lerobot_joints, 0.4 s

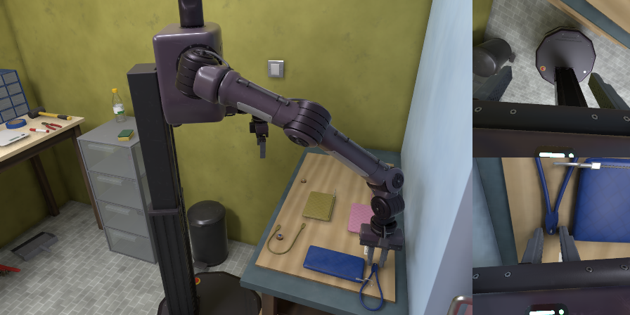R joints 71 26 -125 40 -47 19 -135, 562 -350 886, -1 -1 -100, -95 32 0, 22. L joints -32 2 -12 136 -19 -105 29, 271 144 1042, 0 0 -100, 0 -100 0, 110. Torso joints 945. Base. Camera 145 -1073 1650, 2 88 -47, 100 -4 -4
{"right_j1.pos": 71.0, "right_j2.pos": 26.5, "right_j3.pos": -124.9, "right_j4.pos": 39.5, "right_j5.pos": -47.3, "right_j6.pos": 18.6, "right_j7.pos": -135.5, "right_grip.pos": 20, "left_j1.pos": -31.8, "left_j2.pos": 1.8, "left_j3.pos": -12.1, "left_j4.pos": 135.9, "left_j5.pos": -18.8, "left_j6.pos": -105.1, "left_j7.pos": 29.4, "left_grip.pos": 100, "t1.pos": 945.0, "forward.pos": 0.0, "left.pos": 0.0, "turn_left.pos": 0.0}

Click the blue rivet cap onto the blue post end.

{"right_j1.pos": 74.5, "right_j2.pos": 30.0, "right_j3.pos": -124.0, "right_j4.pos": 46.4, "right_j5.pos": -49.2, "right_j6.pos": 16.1, "right_j7.pos": -134.7, "right_grip.pos": 24, "left_j1.pos": -31.9, "left_j2.pos": 1.9, "left_j3.pos": -12.1, "left_j4.pos": 135.9, "left_j5.pos": -18.8, "left_j6.pos": -105.0, "left_j7.pos": 29.5, "left_grip.pos": 100, "t1.pos": 945.0, "forward.pos": 0.0, "left.pos": 0.0, "turn_left.pos": 0.0}
